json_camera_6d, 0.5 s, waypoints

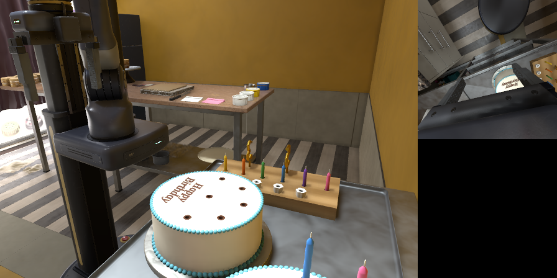R -250 -91 507, 2 94 35, 54 -30 78, 110. Base. Camera 378, -2 -94 -35
{"arm": {"position": [-0.250, -0.091, 0.507], "rotation": [-0.840, -0.170, 0.516, 0.543, -0.305, 0.783], "gripper": 0.110}, "base": [0.000, 0.000, 0.000]}

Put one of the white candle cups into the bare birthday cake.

{"arm": {"position": [-0.181, -0.058, 0.555], "rotation": [-0.856, -0.161, 0.490, 0.516, -0.310, 0.799], "gripper": 0.082}, "base": [0.000, 0.000, 0.000]}
